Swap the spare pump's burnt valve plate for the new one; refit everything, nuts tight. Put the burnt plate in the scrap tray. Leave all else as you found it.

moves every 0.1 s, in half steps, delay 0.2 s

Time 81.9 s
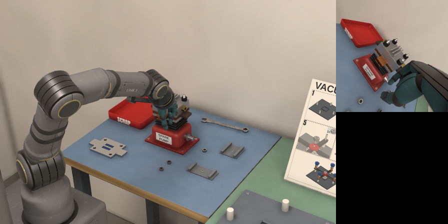C531 R492717599500600500543500590010t513523604i513556605m506536562e432647520

R541488571502520499500
R528518549502514499500
R517532528
R507530510
R501518502499500498500
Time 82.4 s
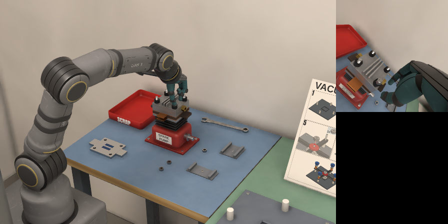C531 R499708613499600500556500583010t513523604i513556605m506537562e436646533

hold
hold
hold
R491500491
R481500482
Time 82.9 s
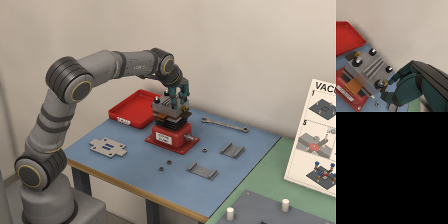C531 R500712614500600500557500582010t513523604i513556605m506537562e437647534

R474500486
R474500496
R475500509
R476500515
R471500519
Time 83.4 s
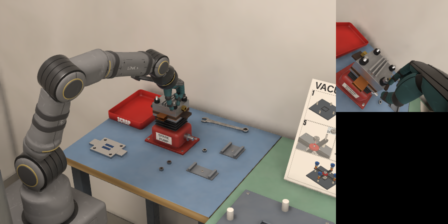C531 R496712612500600500557500582011t513523604i513556605m506537562e433645533

R471500528i501497500
R488500543
R516500550i502490499
R533500540
R535502519i500499500
